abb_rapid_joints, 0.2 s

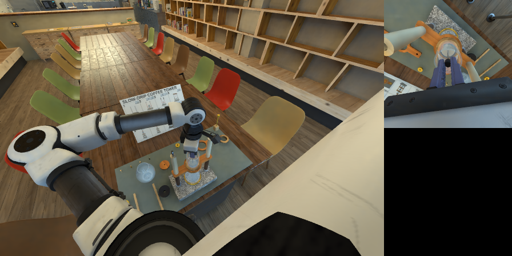R joints -30 98 82 135 79 90 26, 501 -211 989, 0 0 -100, -74 67 0, 12. Torso joints 672. Base. Head -32 46. Camera 238 -43 1465, 59 -37 -72, -53 -85 0
MoveAbsJ [-29.7,97.8,82.3,135.1,79.0,89.6,26.1], vmax, fine, tool0;
g_MoveTo 12.2;
Set_torso [672.1];
Set_base [0.0,0.0,0.0];
Set_head [-31.9,46.2];

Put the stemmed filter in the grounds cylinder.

MoveAbsJ [-29.6,97.1,84.2,135.4,80.9,88.7,25.9], vmax, fine, tool0;
g_MoveTo 0.2;
Set_base [-0.1,0.0,0.0];
